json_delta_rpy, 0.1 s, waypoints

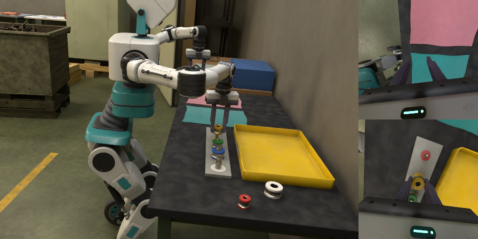R 406 -229 60, 0 0 -100, 100 0 0, 38. L 360 241 152, 0 0 -100, 100 0 0, 55. Base. Camera 122 -1426 567, 9 93 -36, 100 -7 7

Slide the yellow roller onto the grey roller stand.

{"right": {"position": {"x": 0.1, "y": 0.0, "z": -3.5}, "rotation": {"roll": 0.0, "pitch": -0.3, "yaw": -0.4}, "grip": 0.22}, "left": {"position": {"x": 0.0, "y": 1.0, "z": 0.0}, "rotation": {"roll": 0.1, "pitch": 0.1, "yaw": -0.8}}}
